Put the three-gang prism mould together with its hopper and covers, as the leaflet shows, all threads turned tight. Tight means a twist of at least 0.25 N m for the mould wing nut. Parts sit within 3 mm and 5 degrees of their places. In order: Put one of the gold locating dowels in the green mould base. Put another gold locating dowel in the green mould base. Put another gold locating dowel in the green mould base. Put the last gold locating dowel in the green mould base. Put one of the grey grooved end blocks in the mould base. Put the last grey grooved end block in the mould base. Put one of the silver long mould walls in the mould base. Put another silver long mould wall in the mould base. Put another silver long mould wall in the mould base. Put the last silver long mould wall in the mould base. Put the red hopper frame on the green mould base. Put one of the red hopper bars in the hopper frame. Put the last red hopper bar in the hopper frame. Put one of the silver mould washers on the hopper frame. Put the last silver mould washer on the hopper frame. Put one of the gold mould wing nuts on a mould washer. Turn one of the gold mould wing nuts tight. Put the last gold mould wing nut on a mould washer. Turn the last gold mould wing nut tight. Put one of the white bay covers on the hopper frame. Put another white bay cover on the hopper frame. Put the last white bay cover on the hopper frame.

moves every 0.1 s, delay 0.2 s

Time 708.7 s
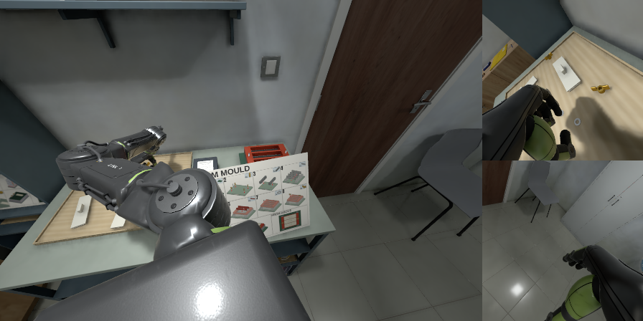C543 R612555173500600500591500542096t515488623i521606624m504606625r487607622l472604602e563552107 L387644381500600500599500515014t517473606i517433608m506457575r490460566l478461559e414569313 E566543

L501502500500500501500
hold
hold
hold
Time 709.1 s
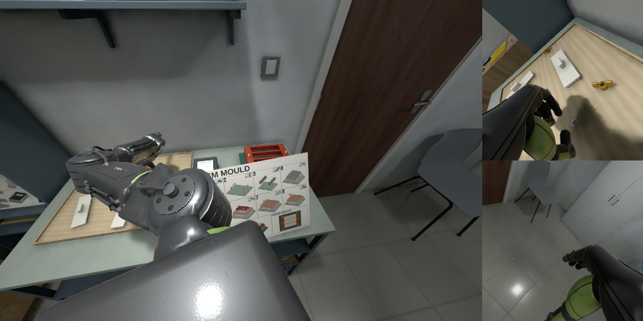C543 R612555173500600500591500542096t515488623i521606624m504606625r487607622l472604602e563552107 L386649380500600500599500516014t517473606i517433608m506457575r490460566l478461559e415570314 E566543

hold
L502499501
hold
hold
hold
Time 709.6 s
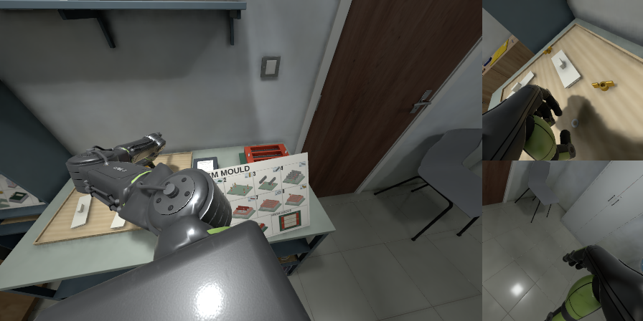C543 R612555173500600500591500542096t515488623i521606624m504606625r487607622l472604602e563552107 L386649381500600500599500516014t517473606i517433608m506457575r490460566l478461559e415570314 E566543

L499507502
L496515503501499499500
L496517503
L498514502
L500508501
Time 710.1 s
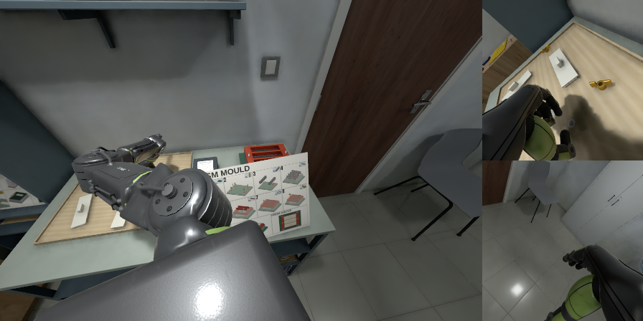C543 R612555173500600500591500542096t515488623i521606624m504606625r487607622l472604602e563552107 L384654382501600501598499517014t517473606i517433608m506457575r490460566l478461559e417574316 E566543

hold
hold
hold
hold
